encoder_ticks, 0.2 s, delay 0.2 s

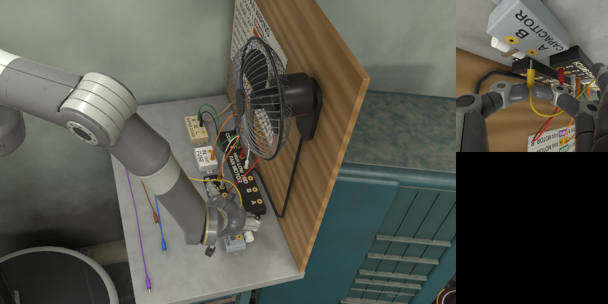R joints 53 74 16 89 59 41 108, 638 -219 77, 58 46 -67, -62 78 0, 3, tips 0 -16 158, 30 93 177, 0 10 162, -30 107 171. Torso joints 957. Base. Camera 222 -960 1211, 30 61 -73, 93 -37 7
2647,2891,2233,3065,2716,2509,3278,3,0,-16,158,30,93,177,0,10,162,-30,107,171,957,0,0,2048

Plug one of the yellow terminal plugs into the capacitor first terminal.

2646,2910,2231,3051,2718,2509,3271,0,0,-9,154,30,94,176,0,-3,155,-30,107,172,957,0,0,2048
